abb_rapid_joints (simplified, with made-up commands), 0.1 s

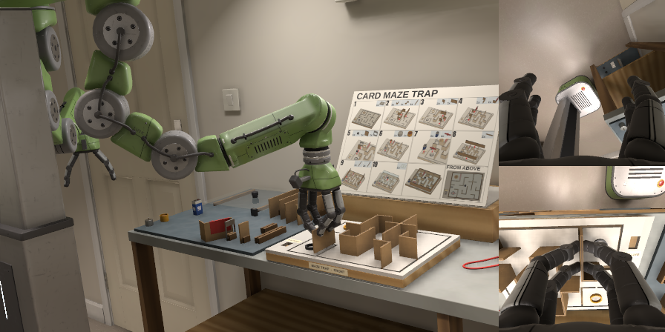R joints 42 -23 63 66 130 135 -3, 359 -445 82, 0 1 -100, -1 100 1, 0, tips 18 -6 146, 18 7 146, -18 6 146, -18 -7 146. L joints 46 -27 78 60 123 144 -136, 341 467 137, 0 0 -100, 83 -55 0, 126, tips 18 74 147, 18 -74 147, -18 -74 147, -18 74 147. Torso joints 777. Base. Camera -624 -1189 462, 71 68 -18, 68 -73 -10
T_ROB_R: MoveAbsJ [41.8,-23.1,63.5,65.7,129.6,135.3,-2.8], v10, fine, tool0;
T_ROB_R: g_MoveTo 0.0;
T_ROB_R: Set_thumb [18.5,-6.3,145.8];
T_ROB_R: Set_index [18.4,6.6,146.3];
T_ROB_R: Set_middle [-18.4,6.3,145.7];
T_ROB_R: Set_ring [-18.4,-6.7,145.7];
T_ROB_L: MoveAbsJ [46.0,-27.1,77.6,60.3,123.1,143.8,-136.5], v10, fine, tool0;
T_ROB_L: g_MoveTo 126.1;
T_ROB_L: Set_thumb [18.4,74.0,146.6];
T_ROB_L: Set_index [18.4,-74.1,146.5];
T_ROB_L: Set_middle [-18.4,-74.1,146.5];
T_ROB_L: Set_ring [-18.4,74.1,146.5];
Set_torso [777.1];
Set_base [0.0,0.0,0.0];

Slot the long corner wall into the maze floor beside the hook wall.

T_ROB_R: MoveAbsJ [41.9,-21.3,62.8,63.9,129.8,135.3,-3.3], v80, fine, tool0;
T_ROB_R: Set_thumb [18.4,22.8,126.3];
T_ROB_R: Set_index [18.4,-35.4,113.1];
T_ROB_R: Set_middle [-18.4,-34.5,114.8];
T_ROB_R: Set_ring [-18.4,32.0,116.2];
